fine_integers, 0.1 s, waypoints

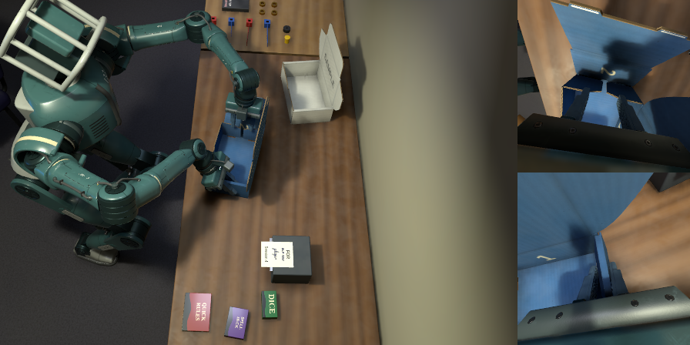R 542 -100 37, 58 1 -82, -2 -100 -3, 22. L 528 112 80, -2 -5 -100, 100 -2 -2, 50. Base. Camera 678 -853 1374, -4 52 -85, 98 18 6
54231,-10037,3722,-29740,483,-9482,2155,52754,11160,7966,22341,21843,-751,4971,0,0,0

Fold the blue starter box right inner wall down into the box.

54142,-10702,2964,-30094,359,-9273,1036,53033,11328,6227,22389,21947,-872,5116,-12,3,-1
